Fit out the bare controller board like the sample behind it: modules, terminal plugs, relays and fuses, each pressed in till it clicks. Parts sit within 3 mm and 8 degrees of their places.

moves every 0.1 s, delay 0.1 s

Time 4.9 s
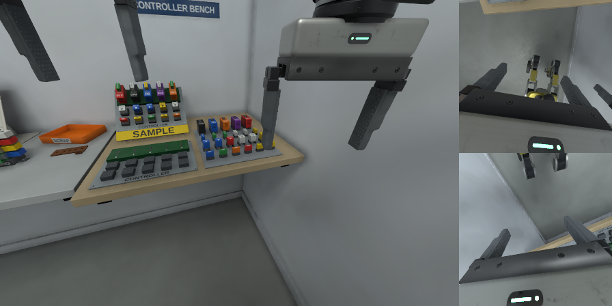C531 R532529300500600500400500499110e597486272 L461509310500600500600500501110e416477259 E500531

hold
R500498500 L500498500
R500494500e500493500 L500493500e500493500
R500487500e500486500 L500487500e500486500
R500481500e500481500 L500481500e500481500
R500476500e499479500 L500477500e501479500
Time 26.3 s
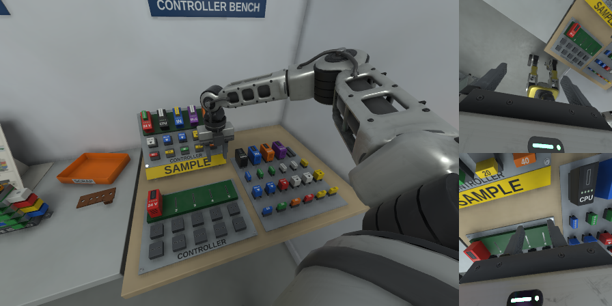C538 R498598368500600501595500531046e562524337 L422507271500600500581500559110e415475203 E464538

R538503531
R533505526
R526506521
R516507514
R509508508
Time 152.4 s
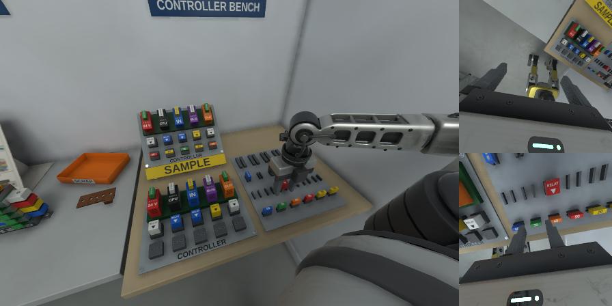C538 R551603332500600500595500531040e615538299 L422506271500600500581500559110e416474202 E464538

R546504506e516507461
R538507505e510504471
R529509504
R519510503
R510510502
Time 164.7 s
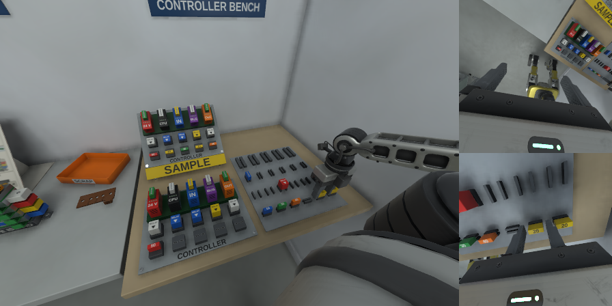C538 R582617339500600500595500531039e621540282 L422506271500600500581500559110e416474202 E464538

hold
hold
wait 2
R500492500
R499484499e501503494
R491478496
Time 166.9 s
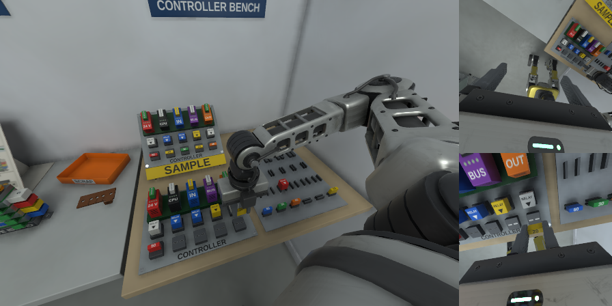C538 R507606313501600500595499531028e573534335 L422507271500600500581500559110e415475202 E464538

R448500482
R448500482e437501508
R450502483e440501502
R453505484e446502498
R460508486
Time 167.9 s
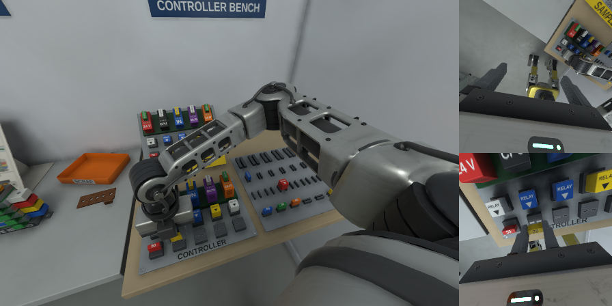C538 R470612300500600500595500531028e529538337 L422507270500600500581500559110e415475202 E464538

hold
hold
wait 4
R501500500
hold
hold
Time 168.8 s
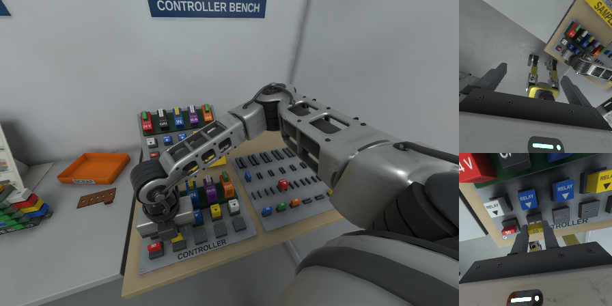C538 R471612300500600500595500531028e530538337 L422507271500600500581500559110e415475202 E464538

hold
R499502500
R499505500
R500509500
R500511500
R501512500
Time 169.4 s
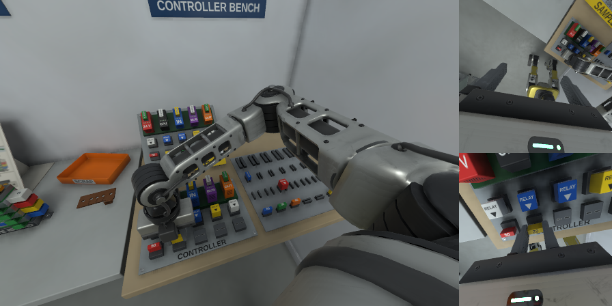C538 R470615300500600500595500531028e529540337 L422507271500600500581500559110e415475202 E464538

R501513500
R501513500
R500508500
R500505500
R500502500
hold
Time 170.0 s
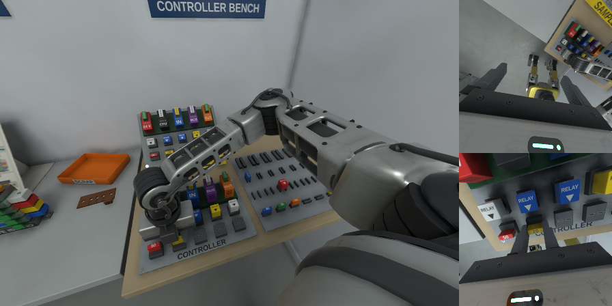C538 R470616300500600500595500531028e529541337 L422507270500600500581500559110e415475202 E464538

hold
R500500500
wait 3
R500500500500500500513
hold
hold
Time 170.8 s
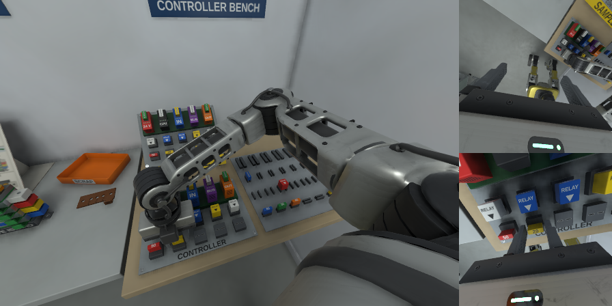C538 R470616300500600500595500531041e529541337 L422507271500600500581500559110e415475202 E464538

hold
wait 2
R500493500
R501486500
R506479502
R514476505
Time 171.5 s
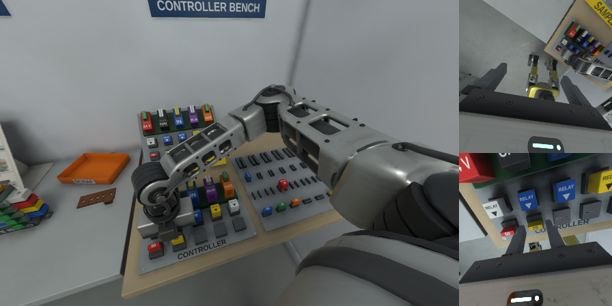C538 R472611301500600500595500531041e531538337 L422507271500600500581500559110e416475202 E464538

R529480510
R543488515
R550495517
R550499517
R550500517e560497492
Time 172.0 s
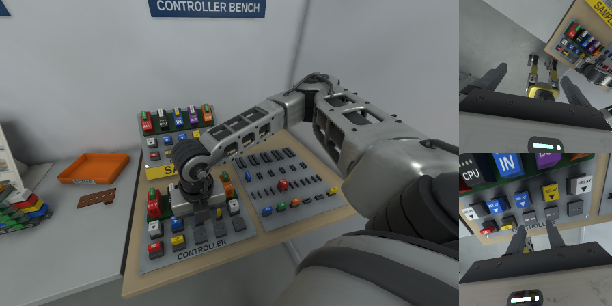C538 R493605308500600500595500531041e557534339 L422507270500600500581500559110e415475202 E464538

R550500518e561497486
R550500518e563499480
R551500517
R551500517
R550501517
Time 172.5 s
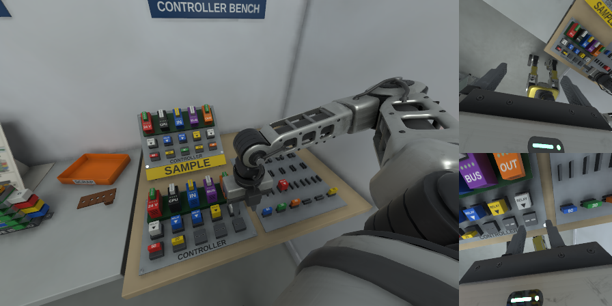C538 R521605318499600500595500531041e591535326 L422507271500600500581500559110e415475202 E464538

R549502518
R547503517
R539504514
R531506511e520507470
R520508507
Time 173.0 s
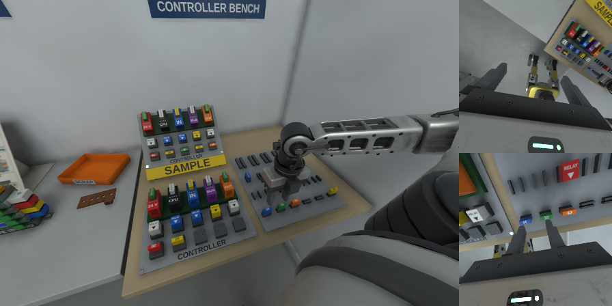C538 R543607326500600500595500531041e611538305 L422507270500600500581500559110e415475202 E464538

R511508504
R505506502
hold
hold
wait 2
R500510500
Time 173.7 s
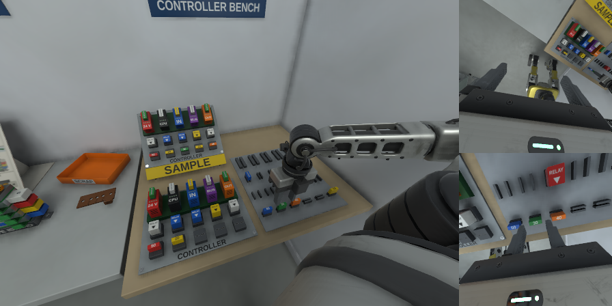C538 R546609327500600500595500531041e612538303 L422507271500600500581500559110e416475202 E464538

R500520500
R500521500
R500515500
R500508500
hold
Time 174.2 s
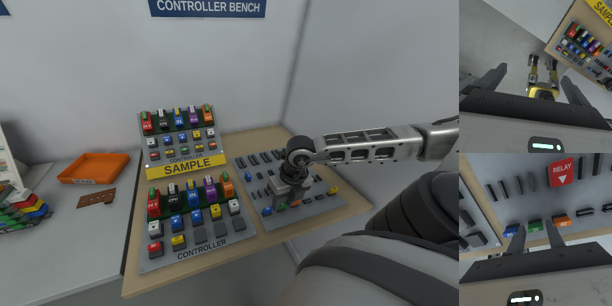C538 R546617327500600500595500531041e611538306 L422507270500600500581500559110e416475202 E464538

hold
R500500500500500500460
hold
hold
hold
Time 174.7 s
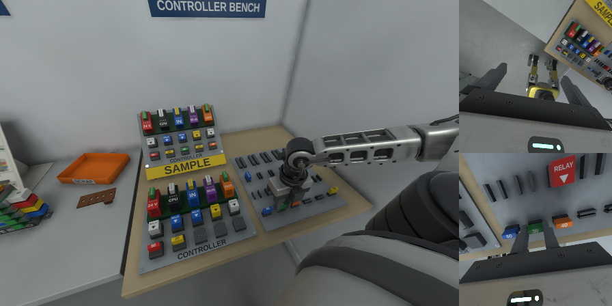C538 R546618327500600500595500531028e611538306 L422507271500600500581500559110e415475202 E464538

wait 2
R500492500
R499484500
R496476498
R490471496
R475477491
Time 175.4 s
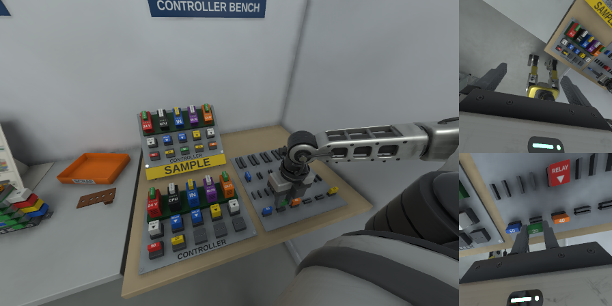C538 R545610327500600500595500531028e611538305 L422507271500600500581500559110e415475202 E464538

R459487486
R450494483
R449498482e451491547 Le500500499
R449500481e446491543
R449500482e439494537
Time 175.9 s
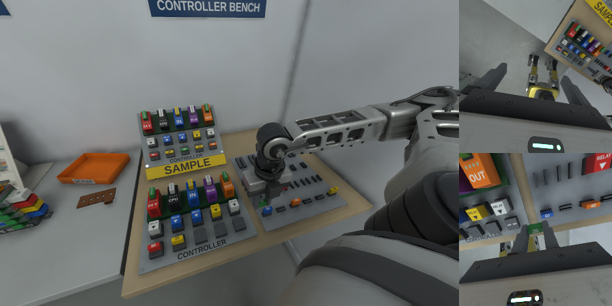C538 R522604318501600500595499531028e589534328 L422507271500600500581500559110e416475202 E464538

R449501482e439496531
R450501481e436496523
R451504482
R454506484
R462510486
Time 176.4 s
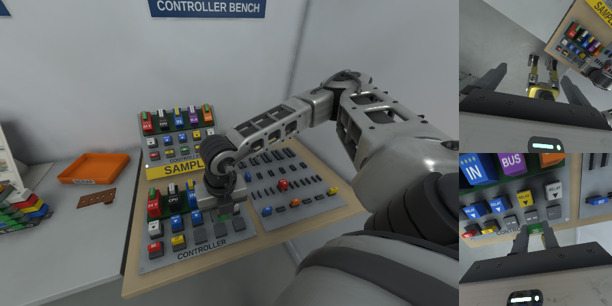C538 R495605308501600500595499531028e555533339 L422507270500600500581500559110e416474202 E464538

R472514490
R484514495
R493512498
R498507499
R500503500
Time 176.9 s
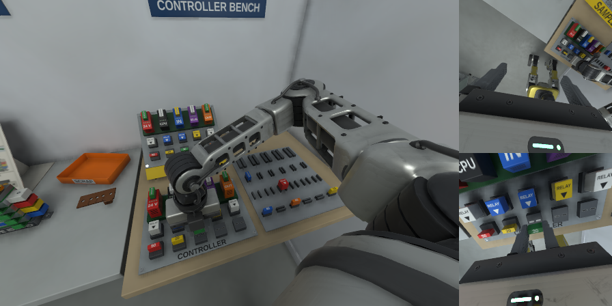C538 R484612304500600500595500531028e544538339 L422507271500600500581500559110e416474202 E464538

R500501500
hold
hold
R500502500
R501505501
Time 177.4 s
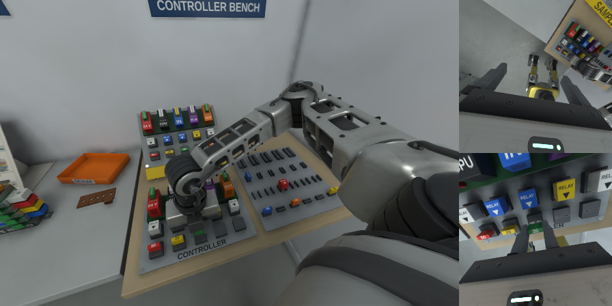C538 R484613304500600500595500531028e544538339 L422507271500600500581500559110e416475202 E464538

R501509501
R500511500
R500512500
R500513500
R500512500
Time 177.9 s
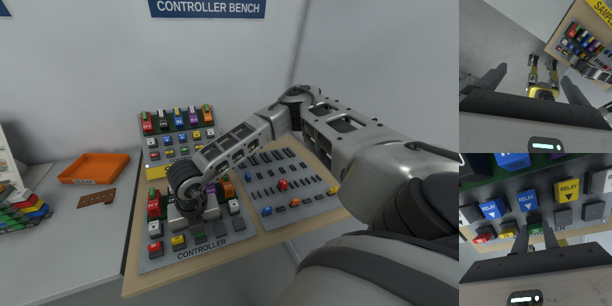C538 R484616305500600500595500531028e544540339 L422507271500600500581500559110e415475203 E464538

hold
R500505500
R500502500
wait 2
R500500500
hold
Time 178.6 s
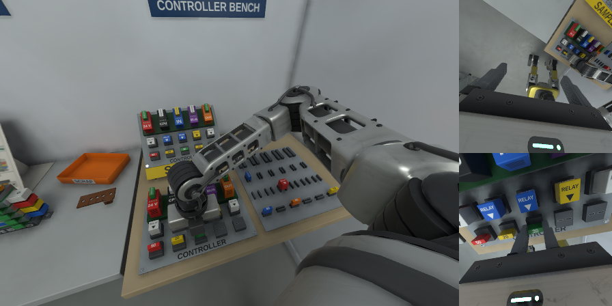C538 R484616305500600500595500531028e544540339 L422507270500600500581500559110e416475202 E464538

hold
hold
R500500500500500500513
hold
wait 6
R500493500
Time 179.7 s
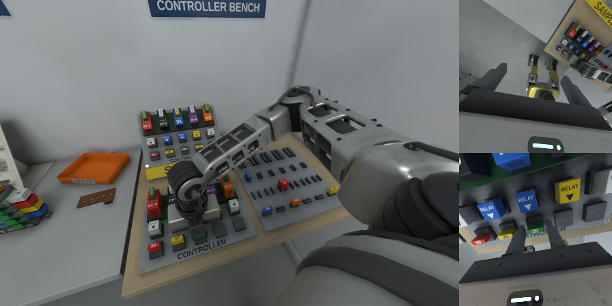C538 R484616305500600500595500531041e544540339 L422507271500600500581500559110e416474202 E464538

R501486500
R505478502
R513474505
R529479510
R544489514
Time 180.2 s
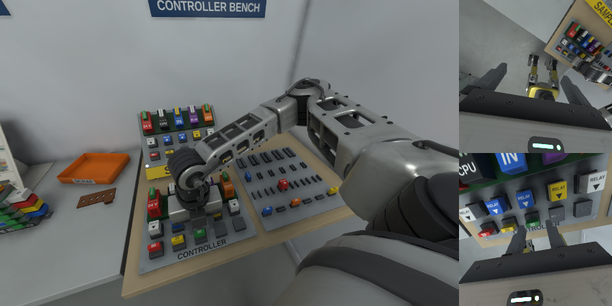C538 R488606306500600500595500531041e554535339 L422507270500600500581500559110e416475202 E464538

R550496517
R551499518
R552501518
R552501517
R551500517
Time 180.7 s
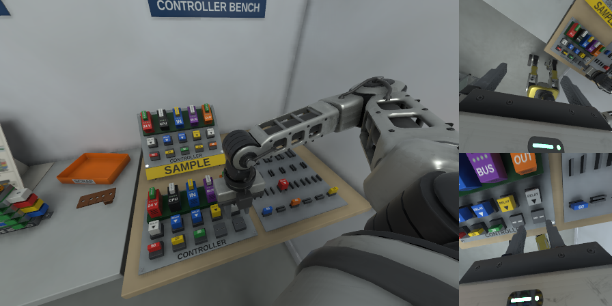C538 R516605315499600500595501531041e589535328 L422507271500600500581500559110e416475202 E464538

R551500518
R552500518
R552500517
R551500517e533508449
R551500518
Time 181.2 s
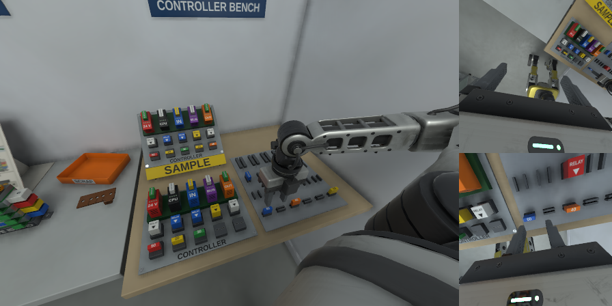C538 R543605325500600500595500531041e613538301 L422507271500600500581500559110e416475202 E464538

R551500518
R552500517
R552500518e510504467
R551501518e507505473
R550502517e504503480
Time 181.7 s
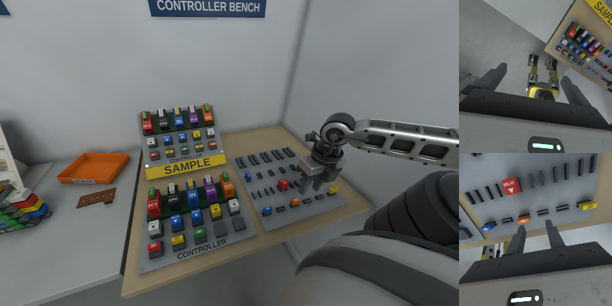C538 R571605335500600500595500531041e621541281 L422507271500600500581500559110e416475202 E464538

R547502516e503501485
R540504514e502500490
R531507511e501500495
R520508507e500501499
R512508504
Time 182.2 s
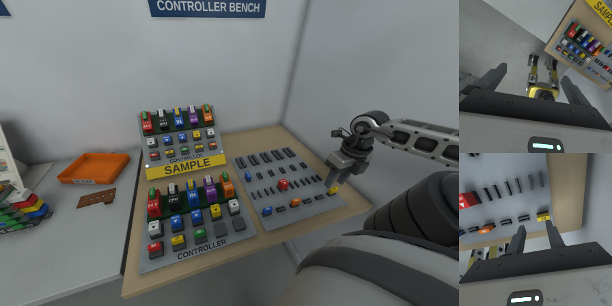C538 R593607342500600500595500531041e622541277 L422507271500600500581500559110e416475202 E464538

R505505502
hold
hold
R500500500
hold
R500506500
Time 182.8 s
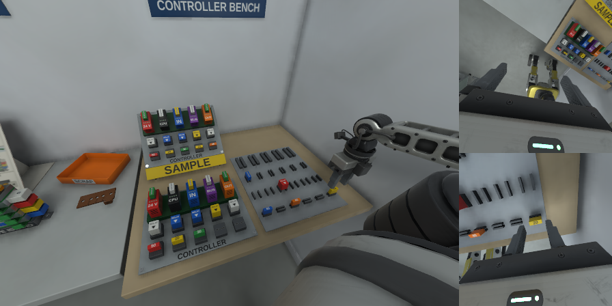C538 R595609343500600500595500531041e622541277 L422507270500600500581500559110e416474202 E464538

R500516500
R500521500
R500518500
R500512500
hold
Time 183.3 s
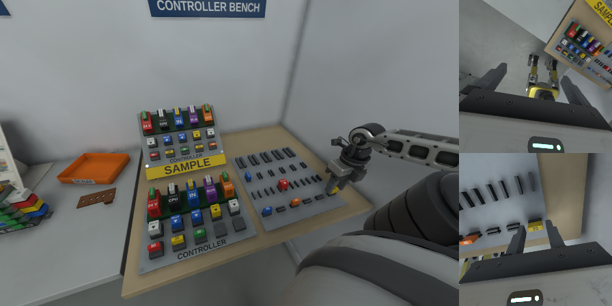C538 R595617343500600500595500531041e621541279 L422507271500600500581500559110e416474202 E464538

hold
hold
R500500500500500500460
hold
hold
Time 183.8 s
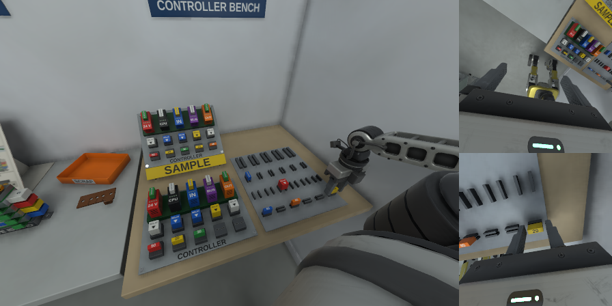C538 R595617343500600500595500531028e621541279 L422507271500600500581500559110e416474202 E464538

hold
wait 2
R500493500
R498485500e501502495
R491480497
R481479493
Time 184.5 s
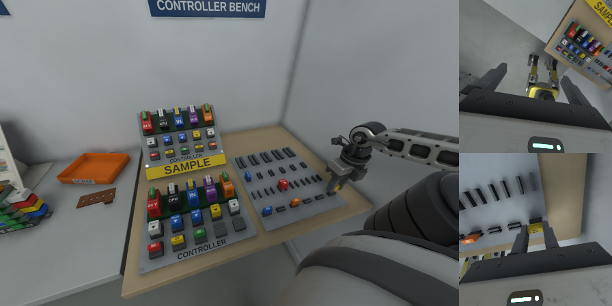C538 R593612342500600500595500531028e622541278 L422506270500600500581500559110e416474202 E464538

R468483488
R457490485e498500509
R451495484e497501515
R450498483e495499521
R451500483e493497526
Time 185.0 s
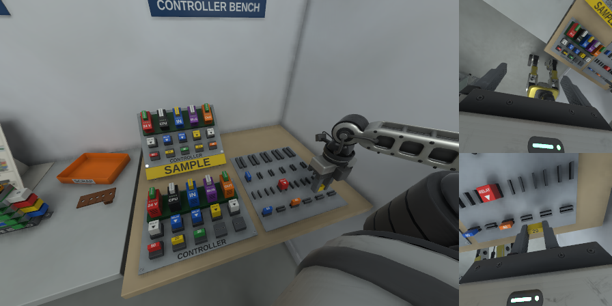C538 R571606334501600500595499531028e620540283 L422507271500600500581500559110e416474202 E464538

R451500483e490498531
R450500483e487498536
R450500483
R451500483
R451500483
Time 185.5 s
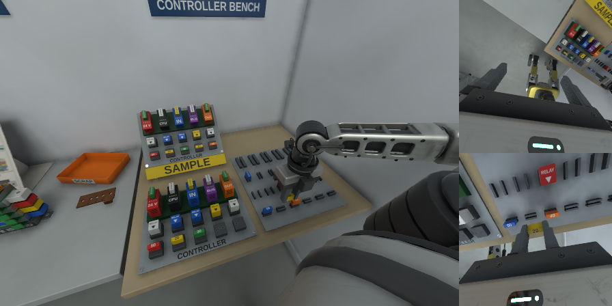C538 R544606325501600500595499531028e612538304 L422506271500600500581500559110e416474202 E464538

R451500483
R450500483
R450500483e449492546
R451501483e443492539
R452502484e441495533
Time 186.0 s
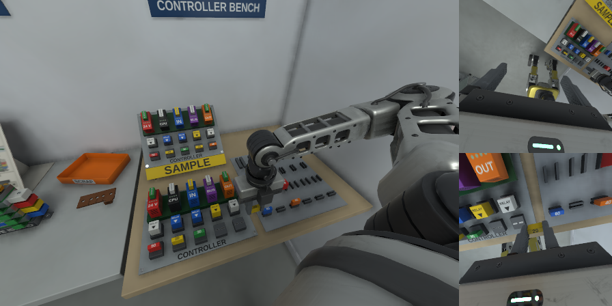C538 R517607316500600500595500531028e585535330 L422507271500600500581500559110e416475202 E464538

R455503485e442498525
R462506486
R471509489
R481510494
R490509497
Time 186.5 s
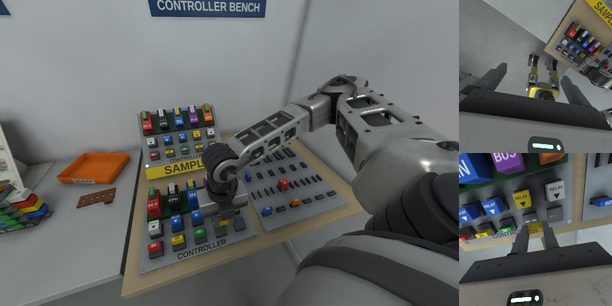C538 R499611309500600500595500531028e562535338 L422507270500600500581500559110e416474202 E464538

R497506499
hold
hold
R500500500
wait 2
R500502500
R500505500
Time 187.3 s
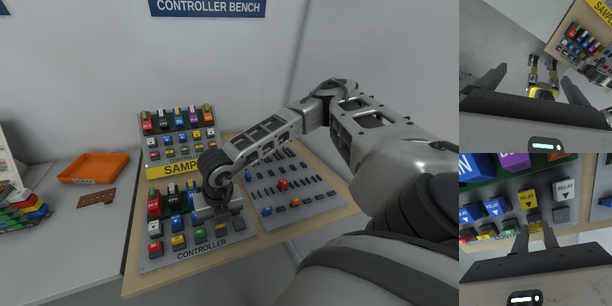C538 R498612309500600500595500531028e561537338 L422507271500600500581500559110e416474202 E464538

R500508500
R500511500
R500513500
R500514500
R500512500
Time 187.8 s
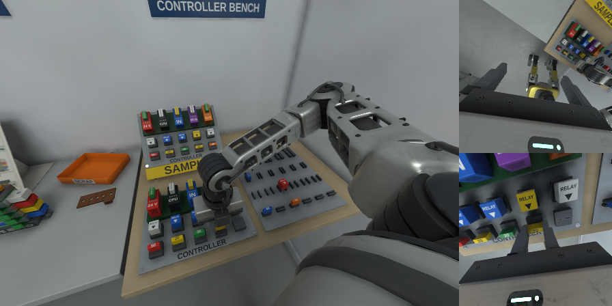C538 R498616309500600501595500531028e560539339 L422507271500600500581500559110e415475203 E464538

hold
R500506500
R500503500
R500502500
hold
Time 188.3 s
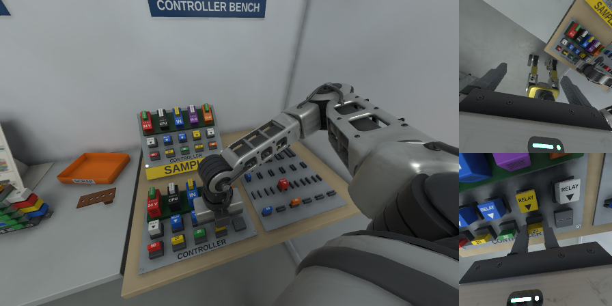C538 R498616309500600500595500531028e560539338 L422507271500600500581500559110e416474202 E464538

hold
R500500500
hold
hold
hold
R500500500500500500513
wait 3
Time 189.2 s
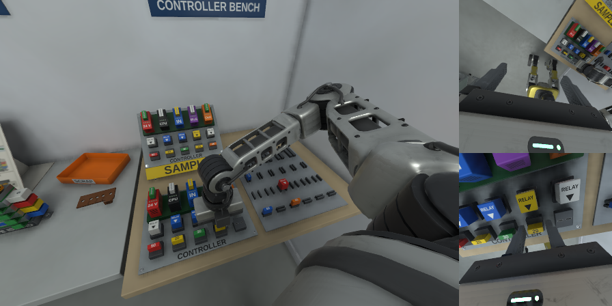C538 R498616309500600500595500531041e560539338 L422507271500600500581500559110e416474202 E464538

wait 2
R500494500
R501487500
R505480502
R511476504
R526480510
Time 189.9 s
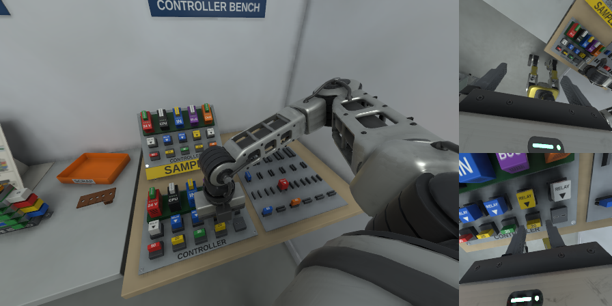C538 R500608310500600500595500531041e565535338 L422507271500600500581500559110e416474202 E464538

R540488514
R546494516
R547498517
R547500517
R547500517
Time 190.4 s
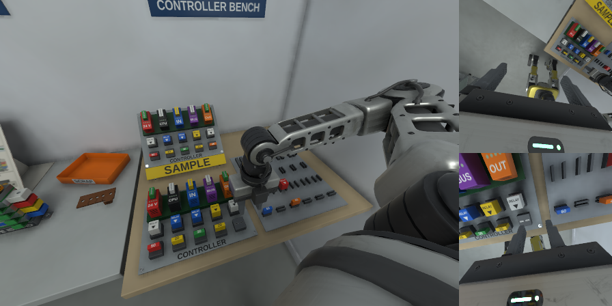C538 R524605319499600500595500531041e595535323 L422507271500600500581500559110e416474202 E464538

R547500517
R547501517
R546502516e531507455
R544503516e524509459
R537505513
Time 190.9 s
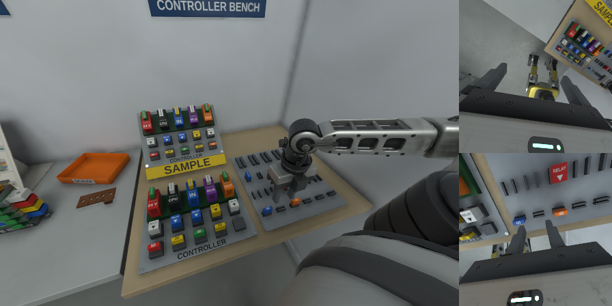C538 R549605328500600500595500531041e614539299 L422506271500600500581500559110e416474202 E464538

R529506510
R519508507
R510508504
R505505502
hold
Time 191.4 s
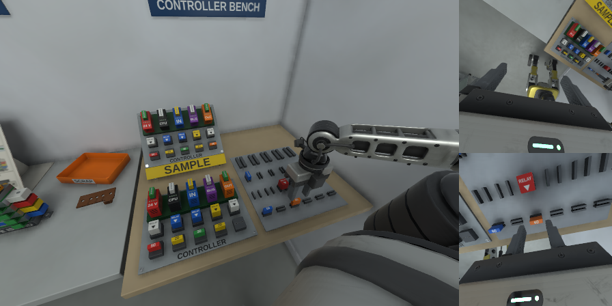C538 R558609331500600500595500531041e618539292 L422506271500600500581500559110e416474202 E464538

hold
R499500500
R499502500
R499510500
R500519500
R500520500
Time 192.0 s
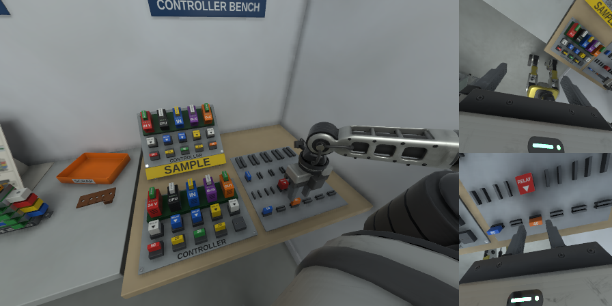C538 R558611331500600500595500531041e617539294 L422506270500600500581500559110e416474202 E464538

R500516500
R500508500
R500502500
hold
R500500500500500500460
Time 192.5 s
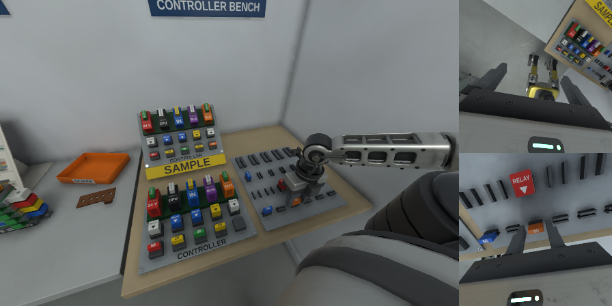C538 R558617331500600500595500531041e616539295 L422506271500600500581500559110e416474202 E464538

hold
hold
hold
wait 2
R500493500
R499486499
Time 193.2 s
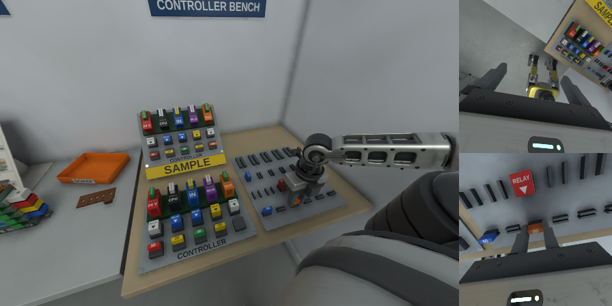C538 R558616331500600500595500531028e617539295 L422506271500600500581500559110e416474202 E464538

R494480498
R486478495
R473481490
R462487486
R457492484
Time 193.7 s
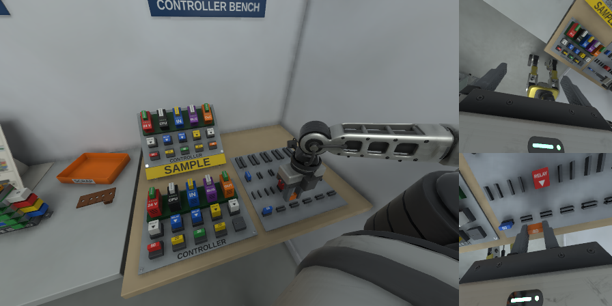C538 R547606327500600500595500531028e613538301 L422506270500600500581500559110e416474202 E464538

R456497484
R456499484
R456501484e460492543 Le499500500
R456503484
R459505485
